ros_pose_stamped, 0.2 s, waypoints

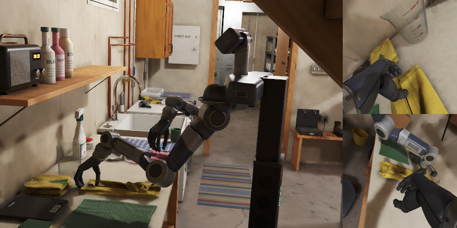R 385 -11 152, 0 0 -100, 26 96 0, 26, tips 15 26 124, 21 67 125, 4 67 125, -13 68 122, -28 70 109. L 621 236 20, -7 -1 -100, -96 -26 7, 50, tips 15 -14 124, 21 -79 125, 4 -79 125, -12 -80 122, -28 -81 110. Base. Camera -256 1576 673, 34 -92 -20, -93 -36 4
right_pose: {position: {x: 0.3855, y: -0.0108, z: 0.1520}, orientation: {x: -0.133, y: -0.991, z: 0.002, w: 0.000}}
right_gripper: {position: 0.0257}
right_thumb: {thumb_x: 0.0151, thumb_y: 0.0262, thumb_z: 0.1243}
right_index: {index_x: 0.0213, index_y: 0.0669, index_z: 0.1249}
right_middle: {middle_x: 0.0037, middle_y: 0.0670, middle_z: 0.1254}
right_ring: {ring_x: -0.0127, ring_y: 0.0677, ring_z: 0.1215}
right_little: {little_x: -0.0276, little_y: 0.0701, little_z: 0.1095}
left_pose: {position: {x: 0.6214, y: 0.2361, z: 0.0199}, orientation: {x: 0.793, y: -0.608, z: -0.023, w: 0.027}}
left_gripper: {position: 0.0498}
left_thumb: {thumb_x: 0.0150, thumb_y: -0.0144, thumb_z: 0.1242}
left_index: {index_x: 0.0210, index_y: -0.0793, index_z: 0.1253}
left_middle: {middle_x: 0.0042, middle_y: -0.0790, middle_z: 0.1251}
left_ring: {ring_x: -0.0124, ring_y: -0.0796, ring_z: 0.1217}
left_little: {little_x: -0.0278, little_y: -0.0813, little_z: 0.1096}
base: {forward: 0.0000, left: 0.0000, turn_left: 0.000}

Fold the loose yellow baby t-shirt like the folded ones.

right_pose: {position: {x: 0.3857, y: -0.0109, z: 0.1520}, orientation: {x: -0.133, y: -0.991, z: 0.002, w: 0.001}}
right_gripper: {position: 0.0256}
right_thumb: {thumb_x: 0.0152, thumb_y: 0.0263, thumb_z: 0.1243}
right_index: {index_x: 0.0214, index_y: 0.0668, index_z: 0.1249}
right_middle: {middle_x: 0.0036, middle_y: 0.0670, middle_z: 0.1254}
right_ring: {ring_x: -0.0127, ring_y: 0.0678, ring_z: 0.1215}
right_little: {little_x: -0.0275, little_y: 0.0703, little_z: 0.1095}
left_pose: {position: {x: 0.6213, y: 0.2362, z: 0.0183}, orientation: {x: 0.793, y: -0.608, z: -0.023, w: 0.027}}
left_thumb: {thumb_x: 0.0151, thumb_y: -0.0143, thumb_z: 0.1243}
left_index: {index_x: 0.0210, index_y: -0.0794, index_z: 0.1253}
left_middle: {middle_x: 0.0042, middle_y: -0.0791, middle_z: 0.1250}
left_ring: {ring_x: -0.0124, ring_y: -0.0793, ring_z: 0.1217}
left_little: {little_x: -0.0278, little_y: -0.0815, little_z: 0.1095}
